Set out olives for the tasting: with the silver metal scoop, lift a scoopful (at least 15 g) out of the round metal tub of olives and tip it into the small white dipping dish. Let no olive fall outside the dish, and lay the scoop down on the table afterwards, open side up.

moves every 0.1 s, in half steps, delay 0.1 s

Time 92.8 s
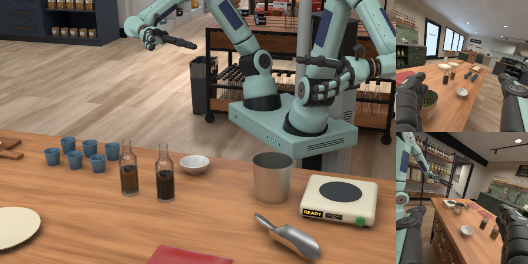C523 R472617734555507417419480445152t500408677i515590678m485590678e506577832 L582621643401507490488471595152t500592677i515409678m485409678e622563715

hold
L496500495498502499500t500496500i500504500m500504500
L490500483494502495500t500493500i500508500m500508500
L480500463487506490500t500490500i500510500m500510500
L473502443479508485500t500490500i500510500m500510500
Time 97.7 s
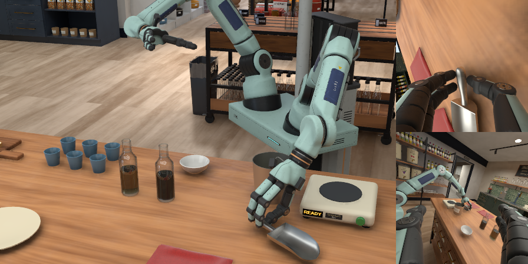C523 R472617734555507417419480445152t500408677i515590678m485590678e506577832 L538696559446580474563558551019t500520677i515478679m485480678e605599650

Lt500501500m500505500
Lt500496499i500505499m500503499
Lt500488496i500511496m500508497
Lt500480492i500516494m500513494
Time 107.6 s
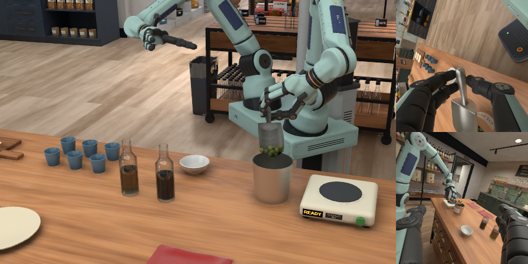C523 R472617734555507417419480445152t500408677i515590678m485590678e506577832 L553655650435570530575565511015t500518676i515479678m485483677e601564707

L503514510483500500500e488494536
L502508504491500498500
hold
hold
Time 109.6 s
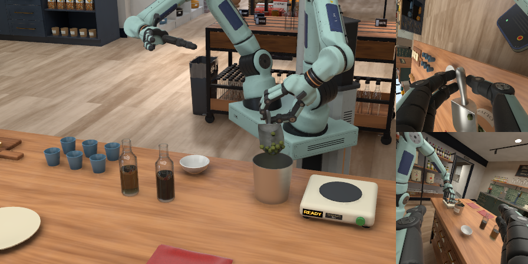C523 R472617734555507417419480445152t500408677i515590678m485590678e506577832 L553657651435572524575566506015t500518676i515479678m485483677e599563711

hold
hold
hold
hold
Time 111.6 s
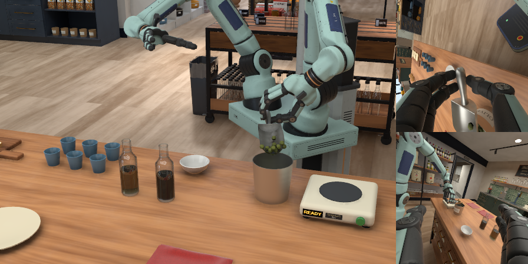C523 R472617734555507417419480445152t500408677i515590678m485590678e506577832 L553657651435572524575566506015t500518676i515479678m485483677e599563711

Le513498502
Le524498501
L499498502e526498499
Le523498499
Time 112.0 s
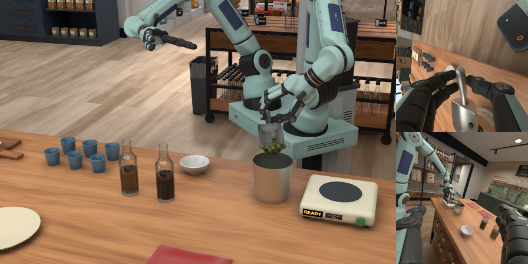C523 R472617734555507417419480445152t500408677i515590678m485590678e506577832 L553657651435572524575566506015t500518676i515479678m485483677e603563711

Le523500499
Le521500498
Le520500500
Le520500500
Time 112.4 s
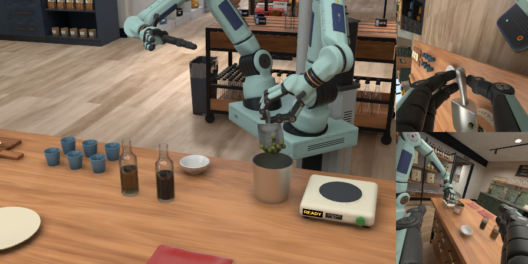C523 R472617734555507417419480445152t500408677i515590678m485590678e506577832 L553657651435572524575566506015t500518676i515479678m485483677e608563711

hold
Le518502499
hold
Le520502497
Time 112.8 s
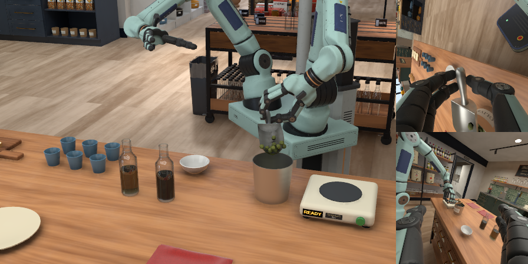C523 R472617734555507417419480445152t500408677i515590678m485590678e506577832 L553657651435572525575566506015t500518676i515479678m485483677e612563710

hold
Le518500499
hold
Le517502498
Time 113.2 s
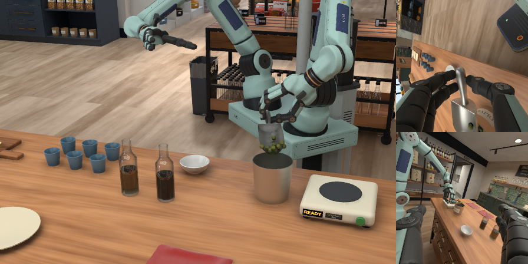C523 R472617734555507417419480445152t500408677i515590678m485590678e506577832 L553657651435572524575566506015t500518676i515479678m485483677e615563710

hold
L499500502e516502499
L495500506
L484498518
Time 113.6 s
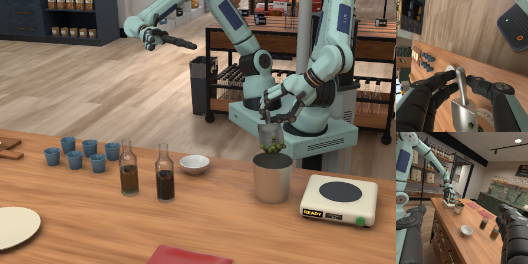C523 R472617734555507417419480445152t500408677i515590678m485590678e506577832 L552657652435572525575566506015t500518676i515479678m485483677e618564709

L469498532
L454498545
L447498555
L440498560
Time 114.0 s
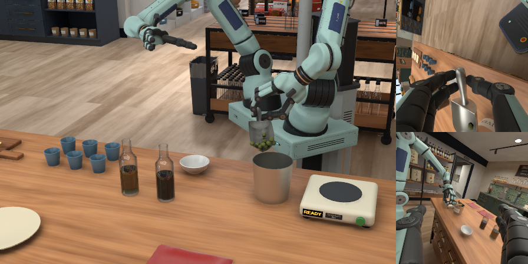C523 R472617734555507417419480445152t500408677i515590678m485590678e506577832 L543657661435572525575566506015t500518676i515479678m485483677e618563715

L435500564502504501500
L435500564504510501500e494500501
L436502562506512499500e491500488
L438506561506512499500e495502476
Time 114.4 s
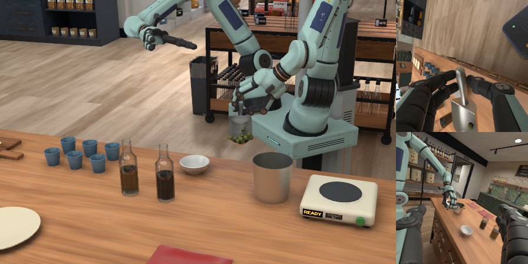C523 R472617734555507417419480445152t500408677i515590678m485590678e506577832 L529657674437571530576565504015t500518676i515479678m485483677e617562716

L439512562507514500500e496506462
L440522560507514500500
L441530556506512499500
L441536556506512499500
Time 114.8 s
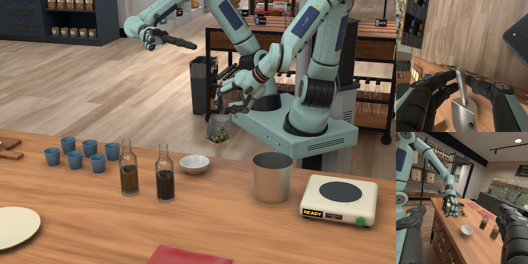C523 R472617734555507417419480445152t500408677i515590678m485590678e506577832 L515662688441570540577564499015t500518676i515479678m485483677e616565704

L443540553507512500500
L451532543510510500500
L469502515521506495500
L486472489530502493500
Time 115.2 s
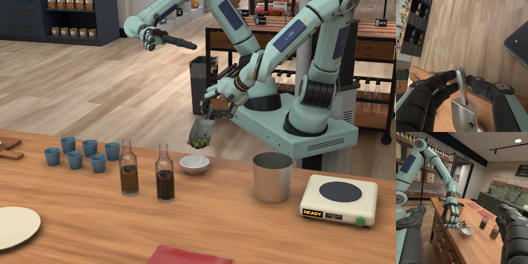C523 R472617734555507417419480445152t500408677i515590678m485590678e506577832 L505667696446567551578563500015t500518676i515479678m485483677e613571685

L489462474532498487500
L486464472531498481500
L479468472531498478500
L474470471529498477500
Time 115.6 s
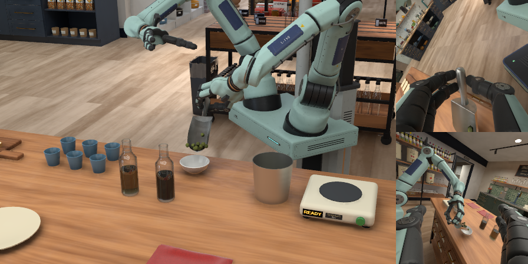C523 R472617734555507417419480445152t500408677i515590678m485590678e506577832 L502659691453559566585550515015t500518676i515479678m485483677e609578673

L471470471529498477500
L470474470529496477500
L467478468528494476500
L465480467528492476500
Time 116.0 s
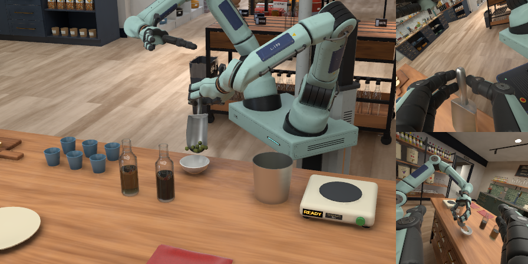C523 R472617734555507417419480445152t500408677i515590678m485590678e506577832 L496653685461551577592529527015t500518676i515480678m485483677e601587661

L465482467528492476500
L465486464529492477500
L463492463529490477500
L463496463527488477500
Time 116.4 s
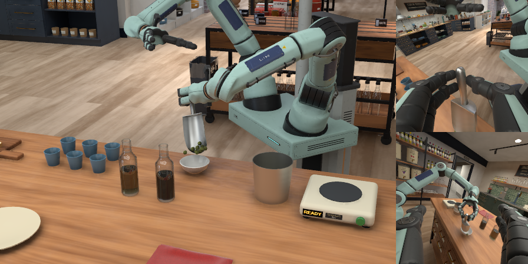C523 R472617734555507417419480445152t500408677i515590678m485590678e506577832 L489650677464539585593505537015t500518676i515480678m485483677e592598652

L464498461527488477500
L467500458527486477500
L470506453527486480500
L473506453528486483500
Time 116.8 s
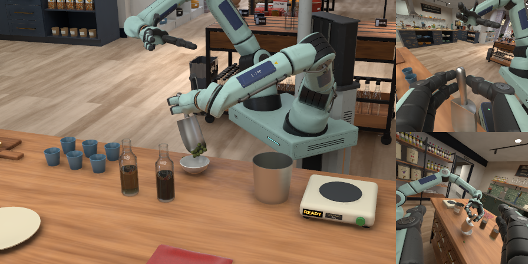C523 R472617734555507417419480445152t500408677i515590678m485590678e506577832 L481650667462528588588482544015t500518676i515480678m485483677e584608646

L482506454527486487500
L490506460525486493500
L493506462524488495500
L493504465521490495500
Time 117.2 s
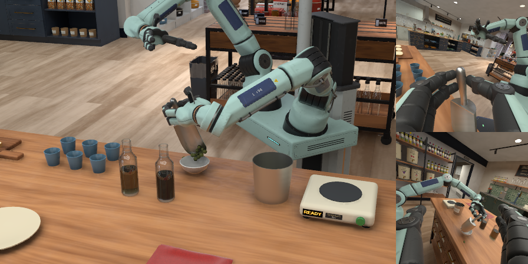C523 R472617734555507417419480445152t500408677i515590678m485590678e506577832 L478651658455514588582467547015t500518676i515480678m485483677e582617642

L493504465519490494500
L496504465519488494500
L499504464522488494500
L503504462522490494500
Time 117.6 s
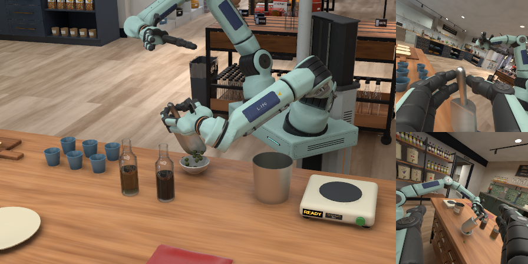C523 R472617734555507417419480445152t500408677i515590678m485590678e506577832 L477652650449503586577456547015t500518676i515480678m485483677e582622639

L506504455525488493500
L506504452528486493500
L506504462522490494500
L502502477514494495500
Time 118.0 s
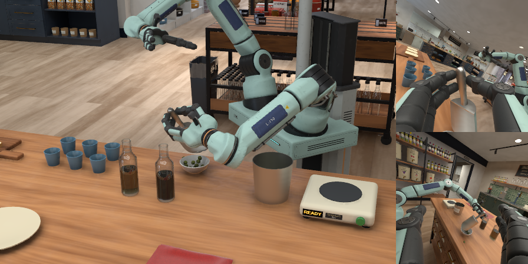C523 R472617734555507417419480445152t500408677i515590678m485590678e506577832 L478653641442490581570445544015t500518676i515480678m485483677e584628636

L500498490507496498500
hold
hold
hold
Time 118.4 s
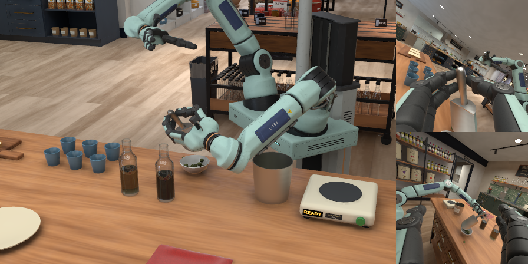C523 R472617734555507417419480445152t500408677i515590678m485590678e506577832 L478652639440489579569443544015t500518676i515480678m485483677e585628636

hold
hold
hold
hold
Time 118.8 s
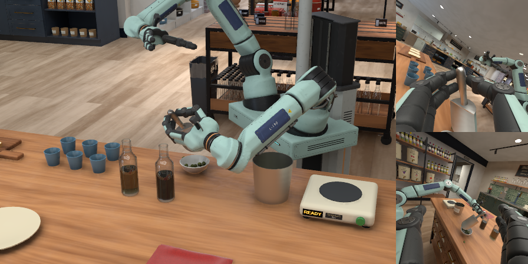C523 R472617734555507417419480445152t500408677i515590678m485590678e506577832 L478652639440489579569443544015t500518676i515480678m485483677e585628636

hold
hold
hold
hold
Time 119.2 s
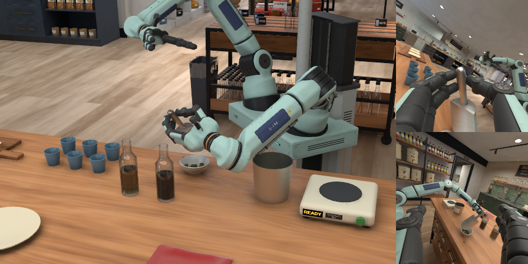C523 R472617734555507417419480445152t500408677i515590678m485590678e506577832 L478652639440489579569443544015t500518676i515480678m485483677e585628636

hold
hold
hold
L504494508498502503500
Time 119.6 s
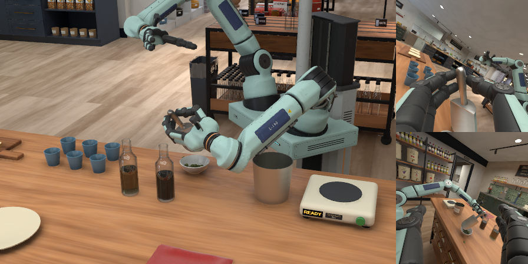C523 R472617734555507417419480445152t500408677i515590678m485590678e506577832 L478652639440489579569443544015t500518676i515480678m485483677e585628636

L510490517491506506500
L519482529483510510500
L524476538476512512500
L531478543471512516500
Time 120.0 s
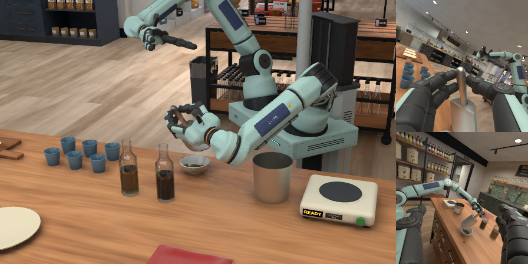C523 R472617734555507417419480445152t500408677i515590678m485590678e506577832 L482649645446495584575453546015t500518676i515480678m485483677e587623637

L537480545470514520500e528466509
L539486544470514520500
L538490543470514520500
L538494543470512520500
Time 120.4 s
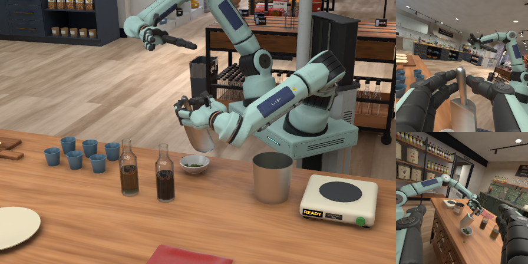C523 R472617734555507417419480445152t500408677i515590678m485590678e506577831 L490647655453507588585476547015t500518676i515480678m485483677e593615640

L536492539470510520500
L533486522468508516500
L526476502466504512500
L518464476462500507500
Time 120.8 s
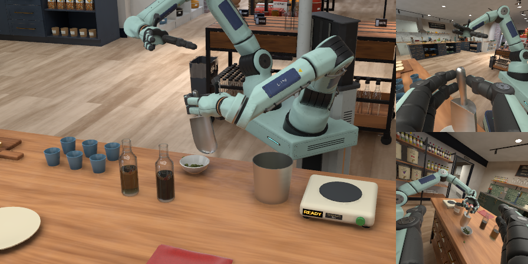C523 R472617734555507417419480445152t500408677i515590678m485590678e506577832 L497644660456523587589498546015t500518676i515480678m485483677e600604646

L509454457462496501500
L504460438464492498500
L501476421464490498500
L501492411464488495500
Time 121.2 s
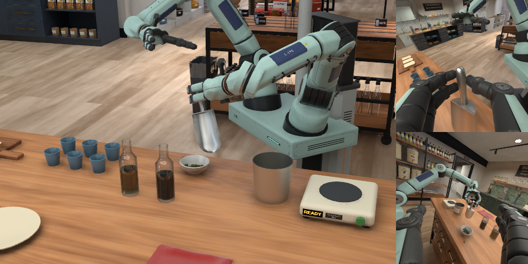C523 R472617734555507417419480445152t500408677i515590678m485590678e506577832 L498637647452546575587511549015t500518676i515480678m485483677e600597651

L500504413464488495500
L498524422462488497500
L498548432462488497500
L499566447464488495500
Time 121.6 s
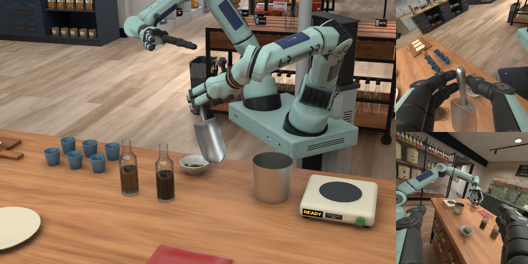C523 R472617734555507417419480445152t500408677i515590678m485590678e506577832 L498642629448565555583522551015t500518676i515480678m485483677e598596652

L500578460464486495500
L500584473462486497500
L503588480462488497500
L501590486462488497500
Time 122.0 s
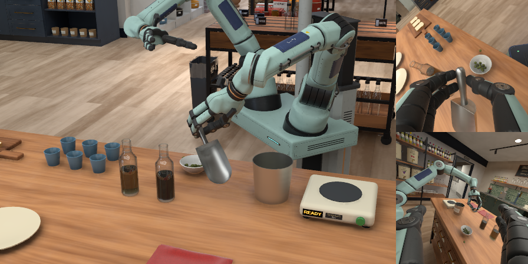C523 R472617734555507417419480445152t500408677i515590678m485590678e506577832 L498660621446578531579534551015t500518676i515480678m485483677e602591657

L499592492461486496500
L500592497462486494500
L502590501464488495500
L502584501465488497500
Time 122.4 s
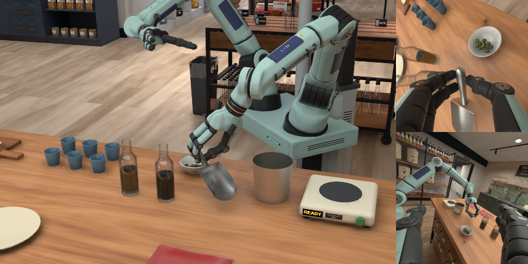C523 R472617734555507417419480445152t500408677i515590678m485590678e506577832 L498680619447585504576545547015t500518676i515480678m485483677e602586662

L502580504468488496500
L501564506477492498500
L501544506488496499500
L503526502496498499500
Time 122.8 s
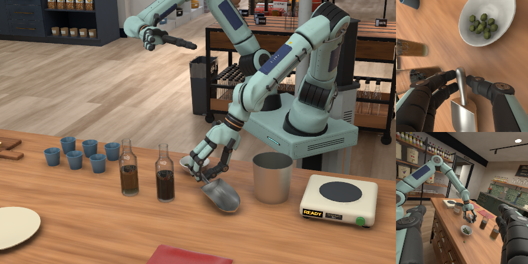C523 R472617734555507417419480445152t500408677i515590678m485590678e506577832 L498694619449585487574551544000t500508672i515487676m485490675e598585663

L502516504i500511496m500509497
L503512502t500499500i500503500m500504500
L502512501t500502502i500500501m500502501
Lt500506504i500497502m500500501
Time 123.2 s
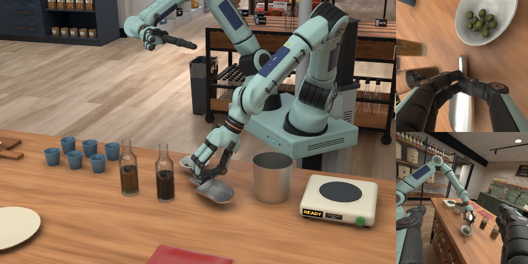C523 R472617734555507417419480445152t500408677i515590678m485590678e506577832 L498695619449585486574552543000t500503670i515491675m485489676e597585664

Lt500506503i500497501
Lt500505503i500497501m500501500
L502504501t500505502i500497501m500499501
L502500501t500510503i500492502m500493502
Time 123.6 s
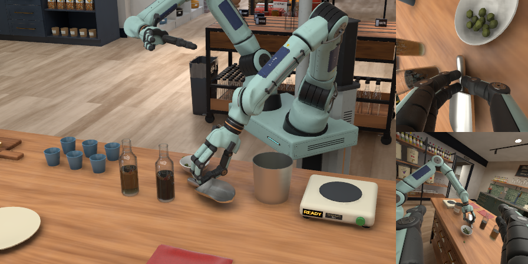C523 R472617734555507417419480445152t500408677i515590678m485590678e506577832 L498695619449585486574551543000t500510674i515488676m485488676e597585664

L502496501t500517502i500486502m500486502
L500494503t500517501i500485501m500485501
L499492502
L499490502t500505500
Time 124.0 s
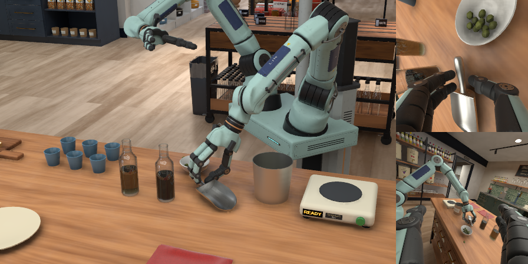C523 R472617734555507417419480445152t500408677i515590678m485590678e506577832 L498694619449585487574551543032t500528676i515473678m485474678e598585664

L500488500
L500486500
L500480500
L500472503
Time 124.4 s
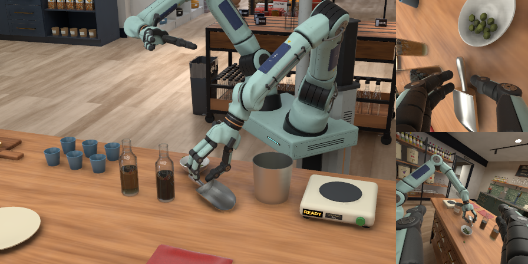C523 R472617734555507417419480445152t500408677i515590678m485590678e506577832 L498691619449585487574551544035t500530676i515472678m485472678e599584665

L500460507501502496500
L498446516501502488500e503486520
L497448520504502485500e497486520
L500464520504500485500e492490514
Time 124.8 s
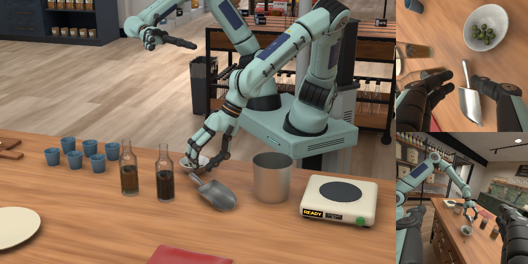C523 R472617734555507417419480445152t500408677i515590678m485590678e506577832 L498681622455588488578545543036t500530676i515471678m485472678e599581669

L499480514
L500492507501500496500
hold
hold
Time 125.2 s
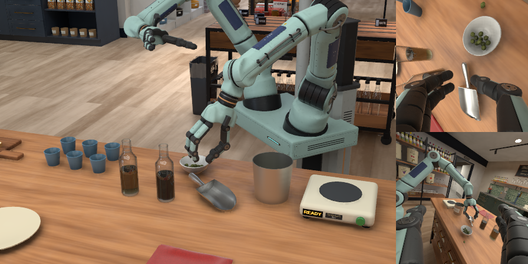C523 R472617734555507417419480445152t500408677i515590678m485590678e506577832 L498678624459590489580542544036t500530676i515471678m485472678e598580671

hold
hold
L496500512501500496500t500497500i500503500m500503500
L489500529502502491500t500496499i500503499m500503499
L480500555504502485500t500499500i500501500m500501500
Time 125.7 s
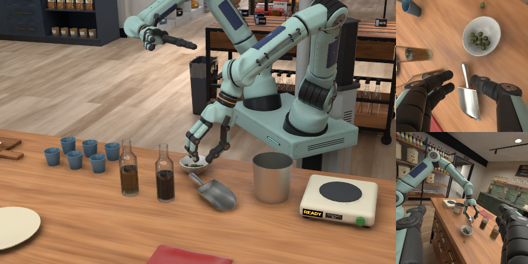C523 R472617734555507417419480445152t500408677i515590678m485590678e506577832 L498678626461591490581540544033t500528676i515473678m485473678e597580671

L472502574505502479500t500499500i500501500m500501500
L468504586505502474500t500492498i500506499m500506499
L468508591506502472500t500500501i500500501m500500501
L468512591506502472500t500498500i500502500m500502500
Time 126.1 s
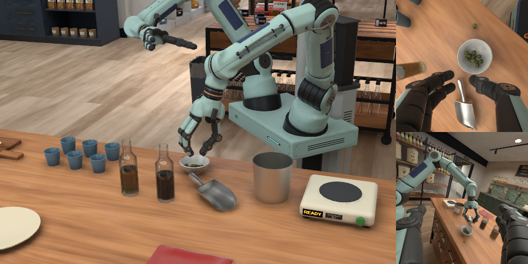C523 R472617734555507417419480445152t500408677i515590678m485590678e506577832 L492679642476597494587525543024t500523675i515476677m485477677e586581673

L468514591506502472500t500504502i500498501m500498501
L466522589506502472500t500502500
L468530583506502475500t500502500
L476540569504502485500t500501500m500499500
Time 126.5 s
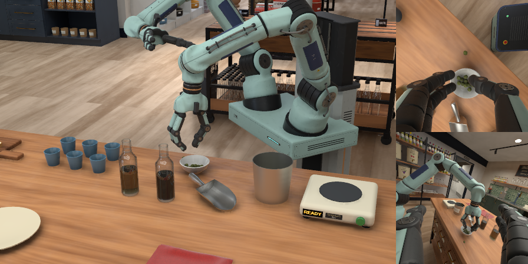C523 R472617734555507417419480445152t500408677i515590678m485590678e506577832 L485683662496600499590504543028t500526677i515475678m485475678e569586675

L482544554
L491538533
L498526513
L499512502
